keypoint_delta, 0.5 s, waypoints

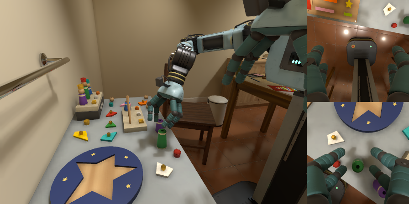R 28 255 440, -33 87 -37, -74 0 67, 42, tips 19 -29 131, 19 29 131, -19 29 131, -19 -29 131. L 189 72 238, 0 100 0, -39 0 92, 112, tips 19 66 131, 19 -66 131, -19 -66 131, -19 66 131. Base. Camera 368, 1 39 92, 100 -2 0

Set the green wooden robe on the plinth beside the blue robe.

R500537499496501504503501498t500500500i500500500m500501501r500499500 L500500500500500500500500500 B500500500
